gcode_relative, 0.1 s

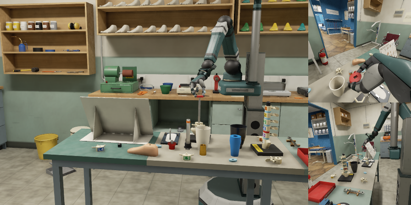R 291 517 285, -24 54 -81, 91 41 0, 20, tips 15 22 124, 15 70 126, 7 43 70. Base. Camera 277 2202 546, 16 -97 -18, -99 -16 0

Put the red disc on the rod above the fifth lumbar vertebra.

G91 G1 X7.3 Y-6.7 Z3.0 A-0.2 B0.0 C-1.0 S16.0
